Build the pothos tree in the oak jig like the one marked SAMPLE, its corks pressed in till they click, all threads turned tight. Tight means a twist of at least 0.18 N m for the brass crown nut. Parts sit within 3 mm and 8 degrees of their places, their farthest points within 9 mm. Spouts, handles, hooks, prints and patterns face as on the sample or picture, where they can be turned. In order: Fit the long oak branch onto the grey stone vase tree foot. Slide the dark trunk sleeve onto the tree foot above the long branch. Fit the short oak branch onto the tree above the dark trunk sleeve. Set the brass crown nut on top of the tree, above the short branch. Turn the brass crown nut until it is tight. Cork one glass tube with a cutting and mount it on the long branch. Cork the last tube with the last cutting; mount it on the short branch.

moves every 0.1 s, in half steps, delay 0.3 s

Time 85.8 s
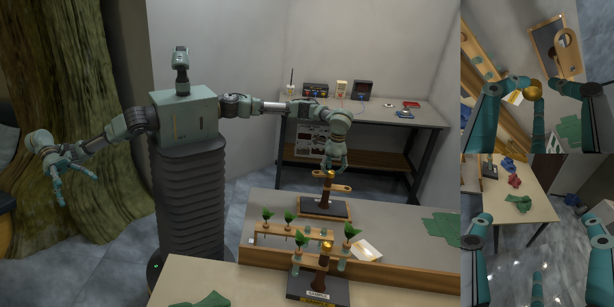C530 R363677494565545439430506429142t500418647i571541647m429541647e323697583 L610695556500600501499499600034t500528644i522492645m478491646e591653622

L518510583500464500500
L516518569500474500500
L509524548
L504518524
hold
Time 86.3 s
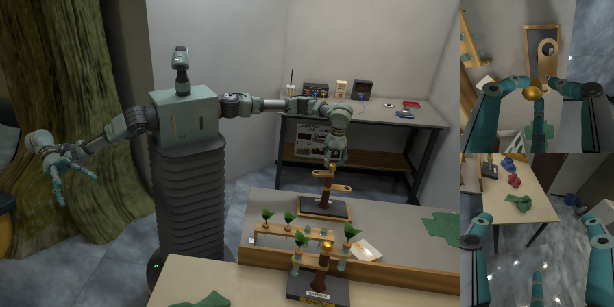C530 R363677494565545439430506429142t500418647i571541647m429541647e323697583 L614694568500600501469499595034t500528644i522492645m478491646e591652634

hold
hold
hold
hold
hold
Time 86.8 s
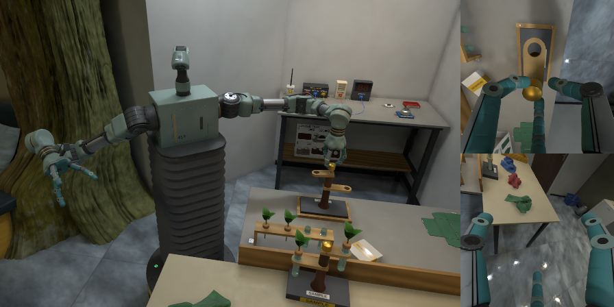C530 R363677494565545439430506429142t500418647i571541647m429541647e323697582 L615698576499600501461499592034t500528644i521492645m478491646e591653640

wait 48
L499500501497500500500
L497504503494500500500
L497508503492500500500
L499510504
L500512503494498500500
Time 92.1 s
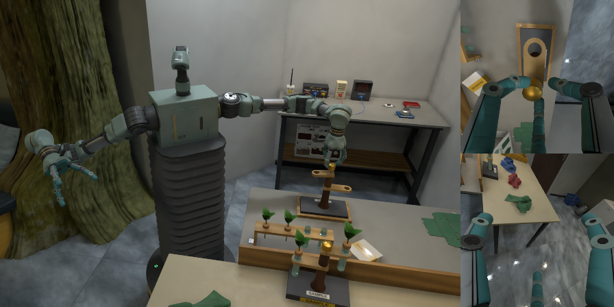C530 R363677494565545439430506429142t500418647i571541647m429541647e323697583 L615699576499600500461499592034t500528644i521492645m478491646e591653640

L500512503
L499512501
L497512503499500499500
L497512503
hold
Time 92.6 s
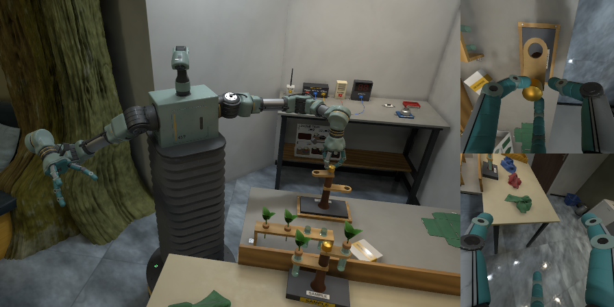C530 R363677494565545439430506429142t500418647i571541647m429541647e323697583 L615701576499600497460503592034t500528644i521492645m478491646e590654642

L499502501
hold
hold
hold
hold
L497498500
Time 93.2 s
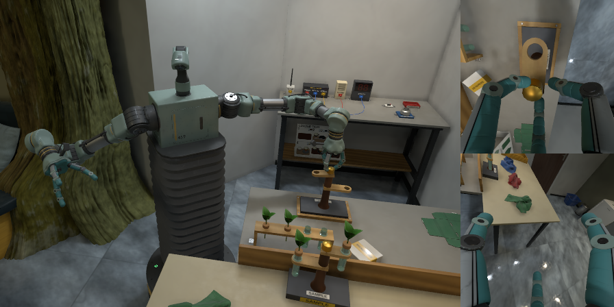C530 R363677494565545439430506429142t500418647i571541647m429541647e323697582 L615704576500600496460504592034t500528644i522492645m478491646e590655643

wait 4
Li490502496m510502496
Lt500501501i493500498m507500498
Lt500503502i501496500m500496500
Lt500505502i507492501m494493501
Lt500505502i508491502m493492501
Lt500503501i508492501m494492501
Li504496501m497496501
Lm500498500
Lm501500500
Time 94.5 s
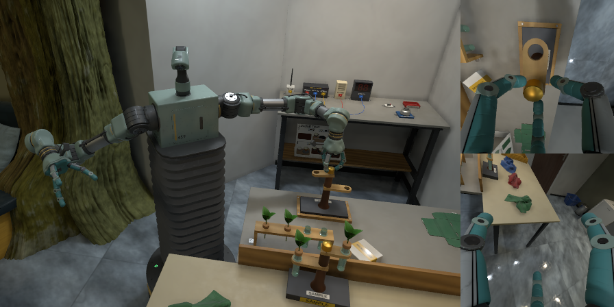C530 R363677494565545439430506429142t500418647i571541647m429541647e323697582 L615704576500600496461504592045t500532646i526487646m473487646e590655643

Li499500500
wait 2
L500498497503488500500
L503500494506476500500
L504502490506466500500
L504504490506464500500
L503502494504472499500
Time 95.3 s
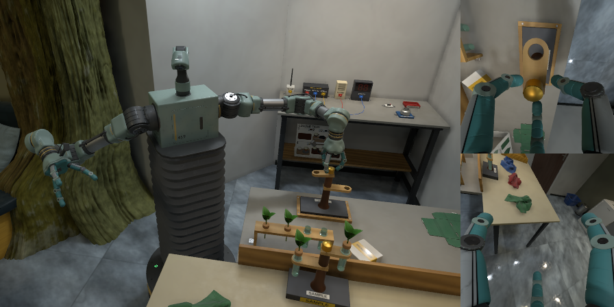C530 R363677494565545439430506429142t500418647i571541647m429541647e323697582 L615704576500600497458503591051t500533646i529483647m471483647e590655643

L500500497503484500500
hold
Lt500496500i496503500m504502500
Lt500495500i495503500m504503500
Lm504503500
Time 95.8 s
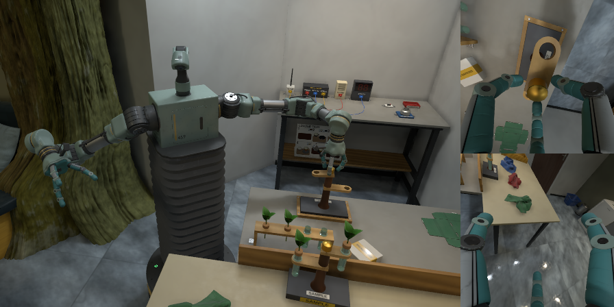C530 R363677494565545439430506429142t500418647i571541647m429541647e323697582 L616705574500600500441500581051t500533646i529483647m471483647e591656639

Lt500495500i495503500m505503500
Lt500495500i495503500m505503500
Lt500495500i495503500m505503500
Lt500495500i495503500m505503500
Lt500495500i495503500m501500500
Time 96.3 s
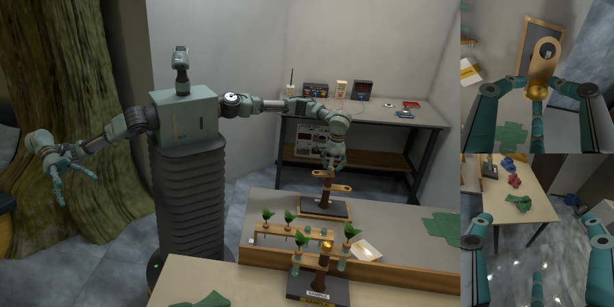C530 R363677494565545439430506429142t500418647i571541647m429541647e323697583 L616705574500600500441500581038t500527646i523486647m476486647e591656638

Lt500497499i495503498m505503498
Lt500489495i485509492m516509492
Lt500485492i480512488m521512488
Lt500486493i481511489m520512489
hold
Lm519511490
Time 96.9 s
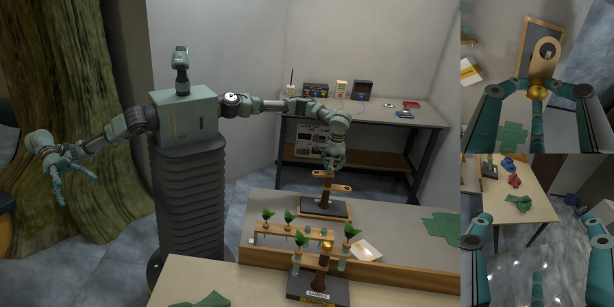C530 R363677494565545439430506429142t500418647i571541647m429541647e323697583 L616705574500600500441500581029t500522646i519489647m480488647e591656638

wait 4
L499496504
hold
hold
L499494504500506500500t500484492i478512487m523513487
L499496504500536500500t500485493i479511488m522512488
L499496504500572500500t500483492i477512486m524513486
L499498504500600500500t500481491i474514484m526515484
L499496504500612500500t500479489i472516481m529517481
L500496503500614500500
L499498501500614500500
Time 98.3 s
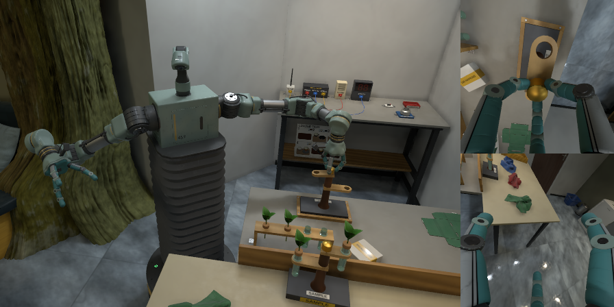C530 R363677494565545439430506429142t500418647i571541647m429541647e323697583 L616705574500600500454500589028t500521646i518489646m480489646e591656639

L499498501500614500500
L499498501500616500500t500485493i478512487m523512487
L499498501501616501500t500486494i480511488m521511489
L499498501501616501500
L499500501501614501500
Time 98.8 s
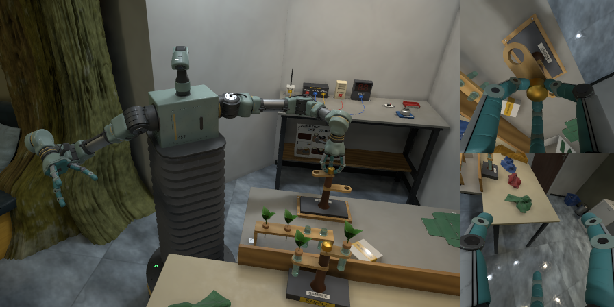C530 R363677494565545439430506429142t500418647i571541647m429541647e323697583 L616705574500600500530500595027t500521645i518489646m480489646e591655639

L499500501500614500500
L497502503500616500500
L497502503500616500500t500483492i477512486m524513486
L497500503501616501500t500481490i475514484m527514484
L497500503501614501500t500479489i472515482m529515482
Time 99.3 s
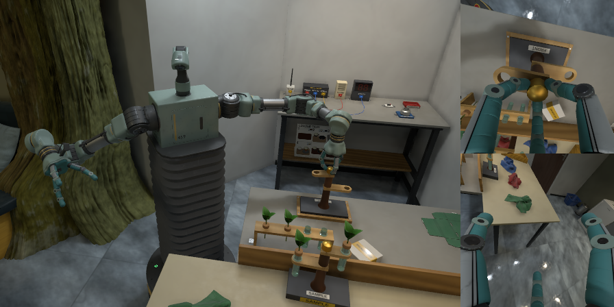C530 R363677494565545439430506429142t500418647i571541647m429541647e323697582 L616705574500600500590500544028t500522646i518489646m480489646e591653639

L497500500501614501500i473515482
L496502501500614500500
L496500501500616500500
L496500501500616500500
L496502501501616501500
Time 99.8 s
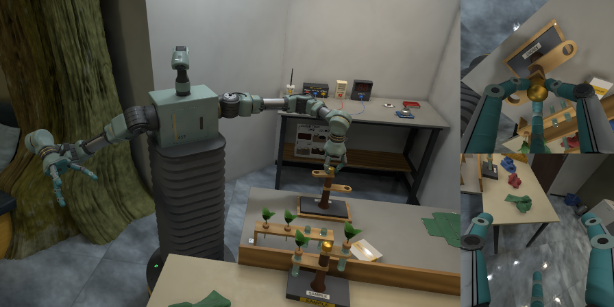C530 R363677494565545439430506429142t500418647i571541647m429541647e323697582 L616705574500600500596500473027t500521646i518490646m480489646e591653639

L496502501501614501500
L494502503501614501500
L496500504501616501500
L496500504501616501500
L496502504501616501500
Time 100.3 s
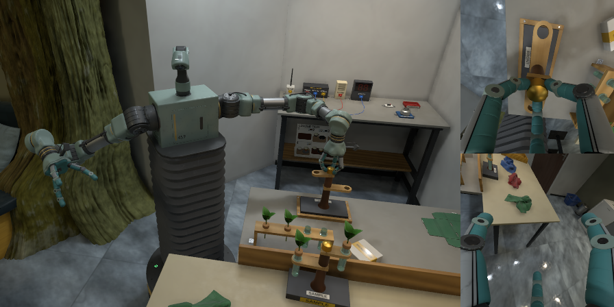C530 R363677494565545439430506429142t500418647i571541647m429541647e323697583 L617705574500600500540500408027t500521646i518490646m481489646e591652639

L496502504500614500500
L496502504500614500500
L496500504500614500500i471514482
L496500504501616501500
L496500504501616501500
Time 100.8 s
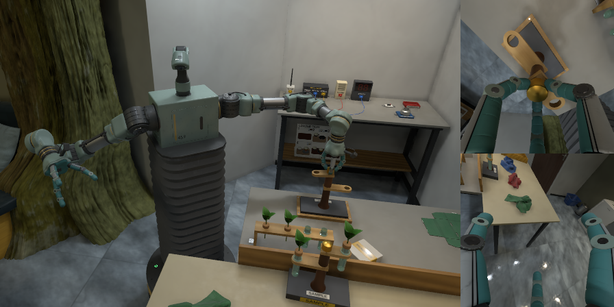C530 R363677494565545439430506429142t500418647i571541647m429541647e323697583 L616705574500600500462500408027t500521645i519490646m481489646e591651639

L497502506501616501500
L497502506500614500500
L497500506500614500500
L499500504500614500500
L499500504501614501500
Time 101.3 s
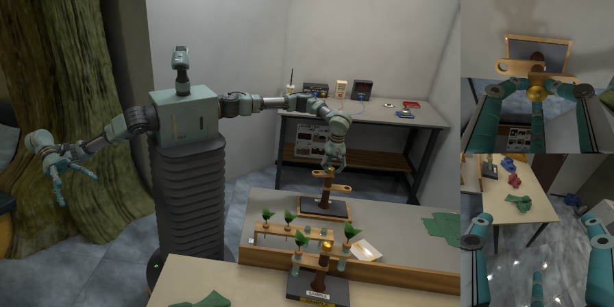C530 R363677494565545439430506429142t500418647i571541647m429541647e323697583 L616705574500600500407500464027t500521645i518489646m481489646e591650639

L499500504501596501500
L499500504500562500500
hold
hold
hold
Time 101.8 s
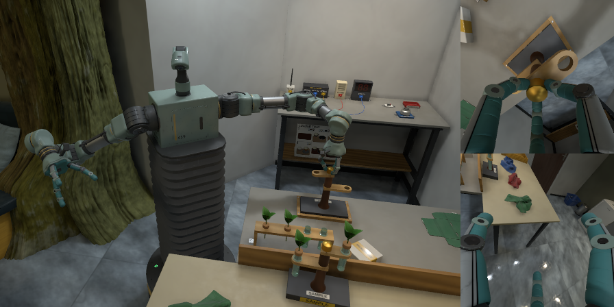C530 R363677494565545439430506429142t500418647i571541647m429541647e323697583 L616705574500600500409500541027t500521645i518489646m481488646e591649639

hold
L500498503500500500500t500490496i484508492m515509493
Lt500499500i499500500m501500500
Lt500501500i501499500m499499500
Lt500503500i502499500m498499500
Lt500504500i503499500m497499500
Li502499500m497499500
Lt500502500i502499500m498499500
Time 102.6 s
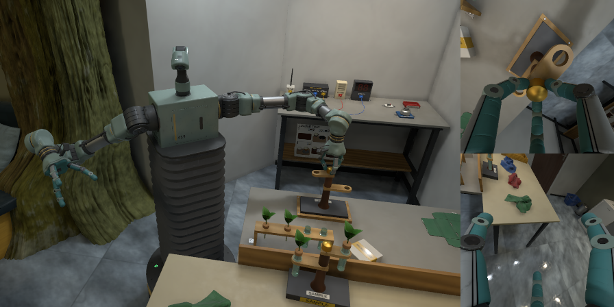C530 R363677494565545439430506429142t500418647i571541647m429541647e323697583 L616705574500600500415500553030t500522646i520488647m479487646e591649639

Lt500501500i503498500
Lt500502500m499499500
Lt500502501
L499496501500490500500t500502501
L499496501500476500500
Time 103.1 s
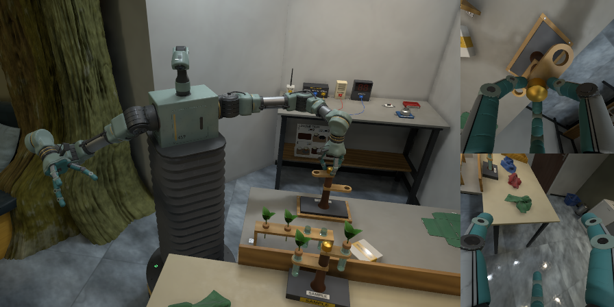C530 R363677494565545439430506429142t500418647i571541647m429541647e323697582 L616706574500600500415500552038t500526646i524486647m476486646e591649640

L500494503500450500500t500501500
L499496504500426500500
L499496504500400500500
L499498501500382500500
L499498501500370500500
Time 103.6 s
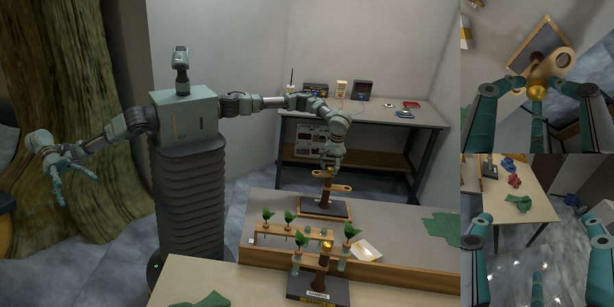C530 R363677494565545439430506429142t500418647i571541647m429541647e323697582 L616705574500600500410500543041t500528647i525485647m475485646e591649639

L499498501499366499500
L499498501499364499500
L499496501499364499500
L499496501500362500500
L499498501500362500500
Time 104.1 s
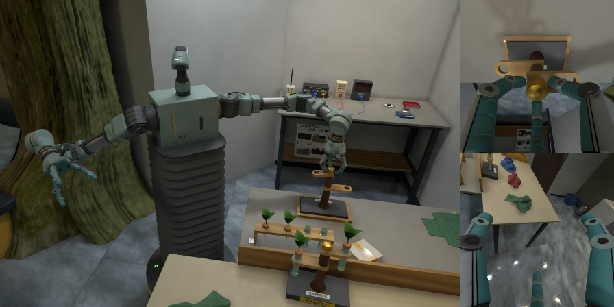C530 R363677494565545439430506429142t500418647i571541647m429541647e323697583 L616705574500600500410500457042t500529647i525485647m475485646e591650639

L499498501500362500500
L499498501500362500500
L499498501500362500500
L499498501501362499500
L499496501500364497500
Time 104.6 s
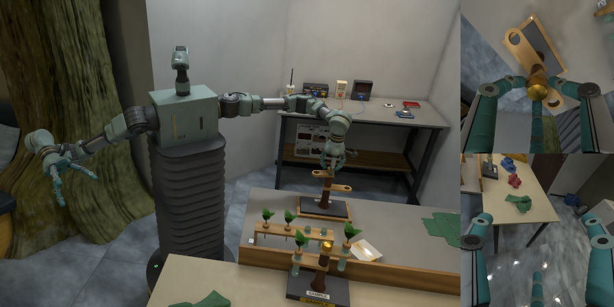C530 R363677494565545439430506429142t500418647i571541647m429541647e323697583 L616705574500600500475500403042t500529647i525485647m475485646e591652639

L497498503501364499500
L499496501499364499500
L500498503500362500500
L500498503499362499500
L499498501500362500500
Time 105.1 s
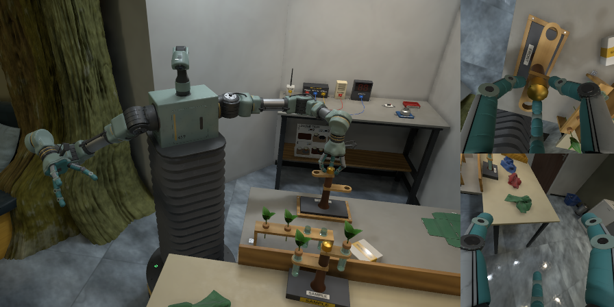C530 R363677494565545439430506429142t500418647i571541647m429541647e323697583 L616705574500600501572500430042t500529647i525485647m475485646e591653639

L499498501500362500500e501500496
L499496501500362500500
L499496501500362500500
L499496501499362499500
L499498501500362500500
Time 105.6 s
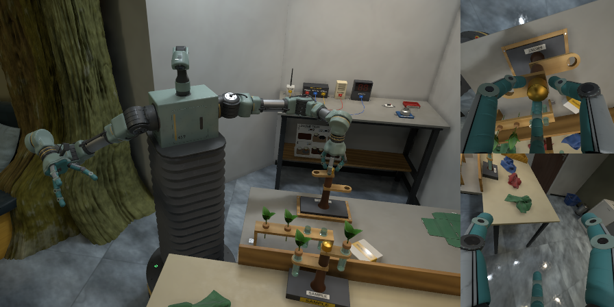C530 R363677494565545439430506429142t500418647i571541647m429541647e323697583 L616705574500600500598500520042t500529647i525485647m475485646e591655639

L499498501501364499500
L497498503500364500500
L499498501500364500500
L499498504499362499500
L500498503500362500500
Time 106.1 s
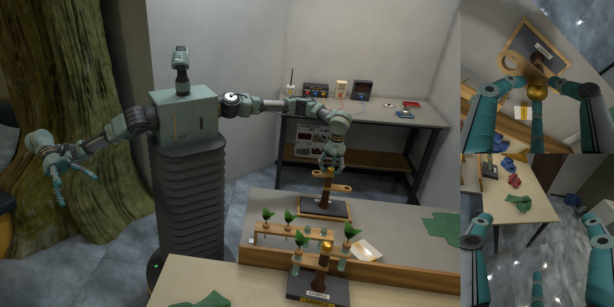C530 R363677494565545439430506429142t500418647i571541647m429541647e323697583 L616705574500600500540500592042t500529647i525485647m475485646e591656639

L500496503501366499500
L499498501500376500500
L499498501500402500500
L499498501499440499500
hold
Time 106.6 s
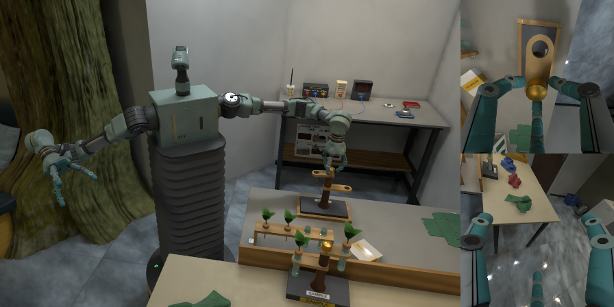C530 R363677494565545439430506429142t500418647i571541647m429541647e323697583 L616705574500600501448499586042t500529647i525485647m475485646e590658638

L499496501
L499498501500498500500t500495500i496503500m504502500
hold
L499498501t500495500i496503500m504502500
Lt500495500i495503500m504503500
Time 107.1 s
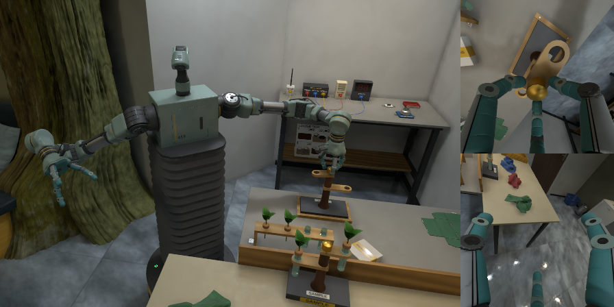C530 R363677494565545439430506429142t500418647i571541647m429541647e323697583 L616705574500600500422500563042t500529647i525485647m475485646e590659638

Lt500495500i495502500m504503500
Lt500500499i499500500m504503500
Lt500492496i489506494m510506495
Lt500483492i478513487m521512488
Lt500482492i477513486m522512487
Lt500484493i479512488m519511489
L497496503500520500500
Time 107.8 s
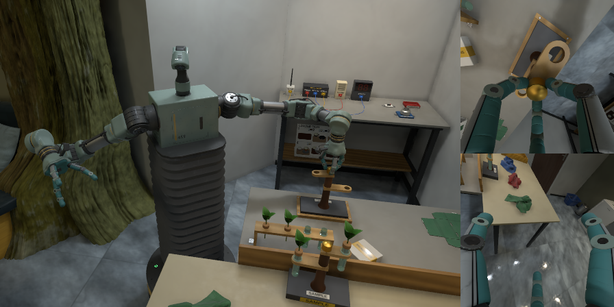C530 R363677494565545439430506429142t500418647i571541647m429541647e323697583 L616705574500600500422500562030t500523646i520488647m480488647e590659638

L497496503500552500500
L497496503500590500500
L499496501500616500500
L499496501500632500500
L499496501499638501500
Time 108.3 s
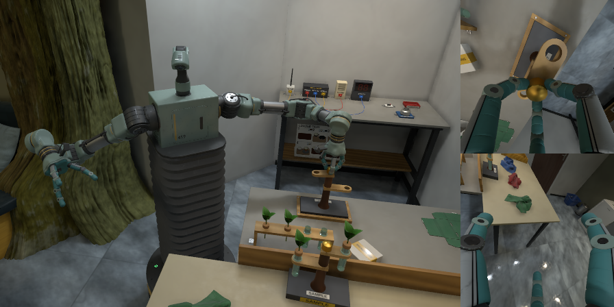C530 R363677494565545439430506429142t500418647i571541647m429541647e323697583 L616705574500600501432499573028t500521646i519489646m481489646e590659638

L497496503499640501500
L497496503499640501500
L497496503500642500500
L497496503500642500500i481514489m520510489
L497496503500642500500t500482492i478516487m523512487
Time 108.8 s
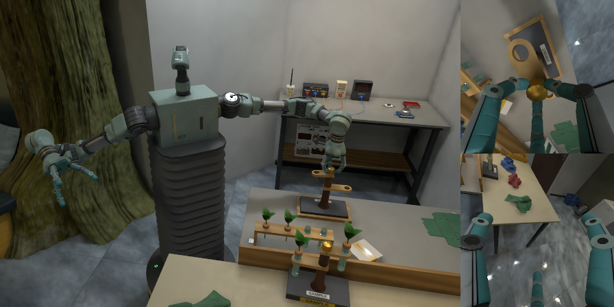C530 R363677494565545439430506429142t500418647i571541647m429541647e323697583 L616705574500600500517500599028t500521646i519488646m481489646e591657639

L497496503500640500500t500480490i476517484m526513484
L497496503500640500500t500478489i473518482m528515482
L497496503500640500500
L497496503500642500500m528514482
L497496503501642501500
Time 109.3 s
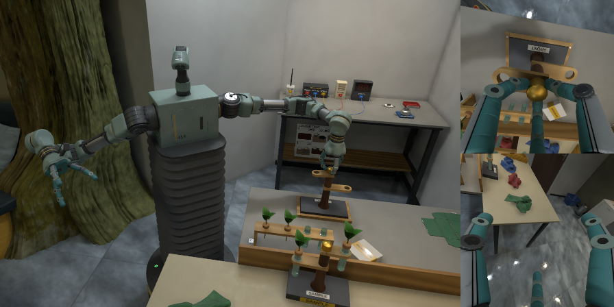C530 R363677494565545439430506429142t500418647i571541647m429541647e323697583 L616706574500600500592500540027t500521646i519489646m481489646e591655639

L497496503501642501500
L497496503500640500500
L497496503500640500500
L497496503500640500500
L499496504500640500500
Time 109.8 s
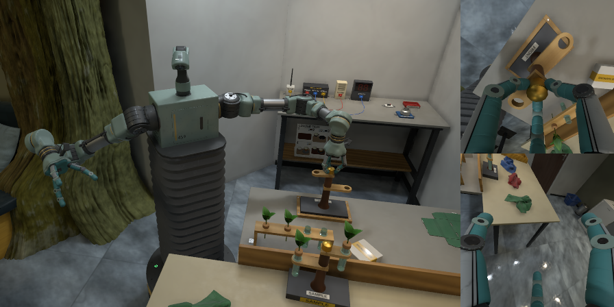C530 R363677494565545439430506429142t500418647i571541647m429541647e323697583 L616706574500600501584500445027t500521646i519489646m481490646e591654639

L499496504501640501500
L499496504500642500500
L499496504500642500500
L499496504500642500500
L499496504500640500500
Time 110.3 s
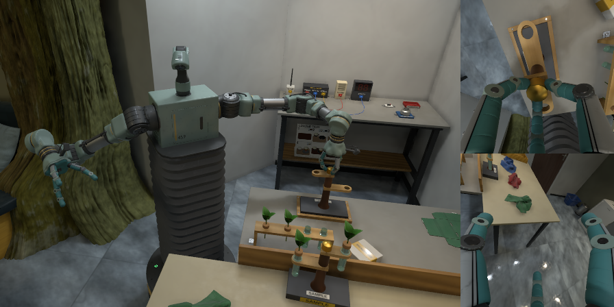C530 R363677494565545439430506429142t500418647i571541647m429541647e323697583 L616706574500600500501500400027t500522646i519490646m481489646e591652639

L497496503500640500500
L499496501500640500500
L499496501501640501500
L499496501501642501500
L499496501500630500500
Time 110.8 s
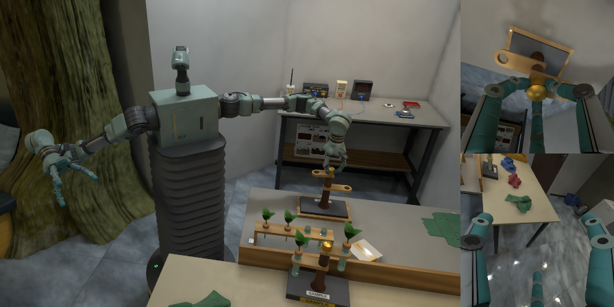C530 R363677494565545439430506429142t500418647i571541647m429541647e323697583 L616706574500600500417500444027t500521646i519490646m482489646e591651640

L497496503500608500500
Re500502497 L497496503500588500500e500488500
L497496503500568500500
Le499484499
L497496503500520500500
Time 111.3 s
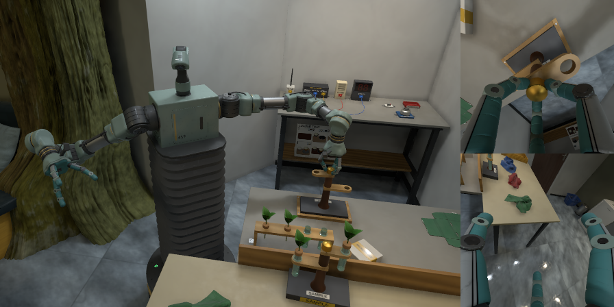C530 R363677494565545439430506429142t500418647i571541647m429541647e323697583 L616706574500600500404500529027t500521646i519489646m482489646e591650640

hold
hold
hold
Lt500482491i476516485m523513486
Lt500492497i489507495m510506495
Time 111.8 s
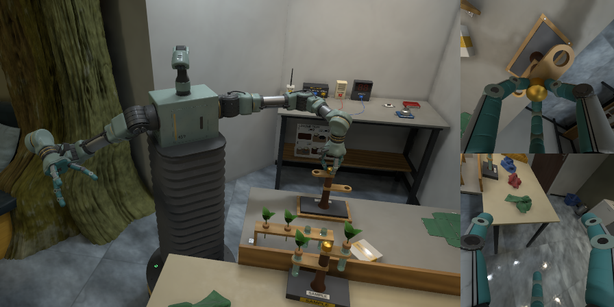C530 R363677494565545439430506429142t500418647i571541647m429541647e323697583 L616706574500600500414499552027t500521646i519489646m482489646e591648640

Lt500501500i500500501m499500500
Lt500502500i501499500m499499500
Lt500503500i502499500m498499500
Lt500504500i503499499m497499500
Lt500505500i504498499m496498500
Lm496498500
Lm497499500
hold
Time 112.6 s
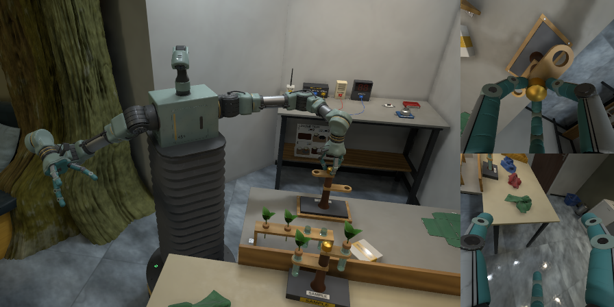C530 R363677494565545439430506429142t500418647i571541647m429541647e323697583 L616706574500600500414499551034t500525646i522487647m479487646e591648640

hold
L500496500500488500500
L500496500500472500500t500501500
L500496500499444499500
L499496501499418499500
L497496503499394499500
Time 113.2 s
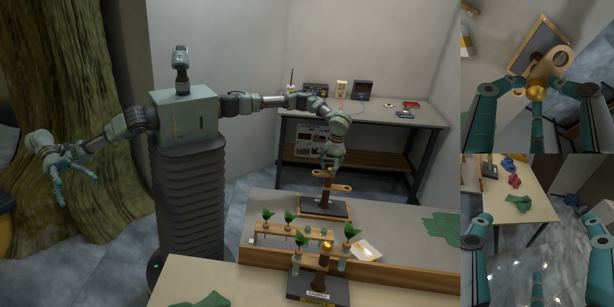C530 R363677494565545439430506429142t500418647i571541647m429541647e323697583 L616706574500600501414499551042t500528646i525486646m475485646e591648639

L497496503500378500500
L499498501500368500500
L499498501500364500500
L499498501500362500500
L499498501500362500500
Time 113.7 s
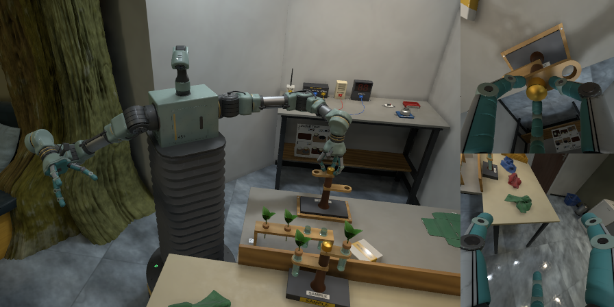C530 R363677494565545439430506429142t500418647i571541647m429541647e323697583 L616705574500600500400500497042t500529646i525486646m475485646e591649640

L499496501500364500500
L500496503501364499500
L499498501501364499500
L499498501500362497500
L499498501499362499500
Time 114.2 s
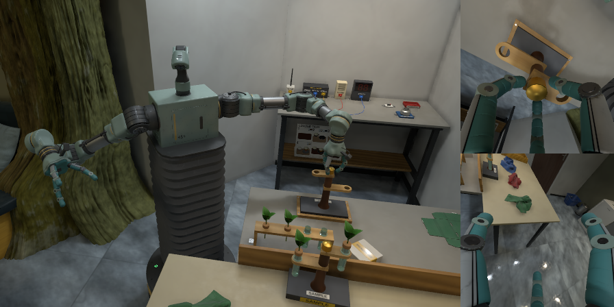C530 R363677494565545439430506429142t500418647i571541647m429541647e323697583 L616705574500600500437500422042t500529646i525486646m475485646e591650639

Re499502499 L499496501499362499500e500500500
L500496503500362500500
L499498501500362500500
L499498501500362500500
L499498501500362500500
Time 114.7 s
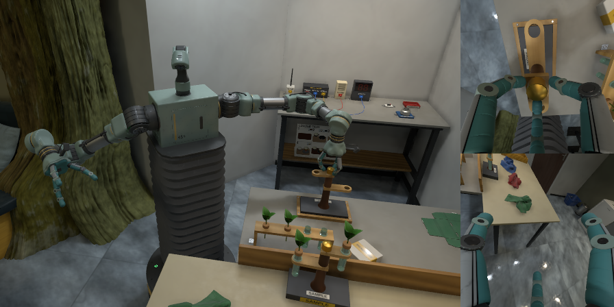C530 R363677494565545439430506429142t500418647i571541647m429541647e323697583 L616705574500600500537500407042t500529646i525486646m475485646e591652639

L499498501500364500500
L499498501500364500500
L497498503501364499500
L499496501501362499500
L499496501501362499500
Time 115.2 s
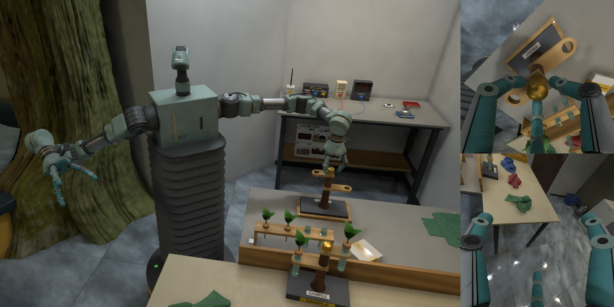C530 R363677494565545439430506429142t500418647i571541647m429541647e323697582 L616705574500600500597500478042t500529646i525486646m475485646e591652639

L499498501499362499500
L500498503499362499500
L499498504499362499500
L499496501500362500500
L499496501500362500500
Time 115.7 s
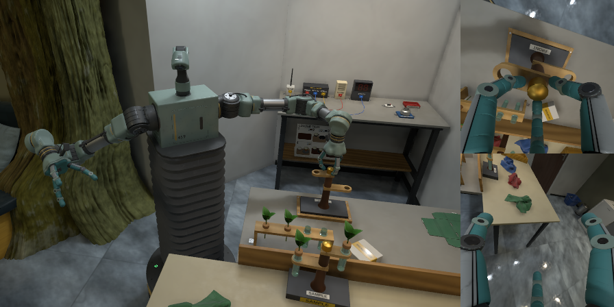C530 R363677494565545439430506429142t500418647i571541647m429541647e323697582 L616705574500600501574500567042t500529646i525486646m475485646e591654639

L499498501500364500500e500506497
L499498501500364500500
L499498501499370499500
L499498501499380499500
L500498503500412500500
